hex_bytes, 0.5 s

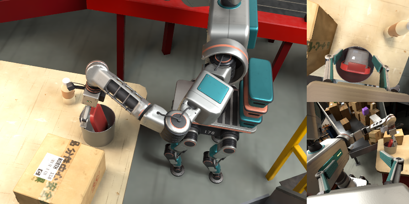R 108 929 1422, 26 25 -93, -97 11 -24, 144. L -182 1204 906, -20 98 3, 15 0 99, 108. Camera 2142, 6 77 63, 100 -8 0

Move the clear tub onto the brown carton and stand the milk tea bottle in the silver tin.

8008008008008008000028008008008008008008A6
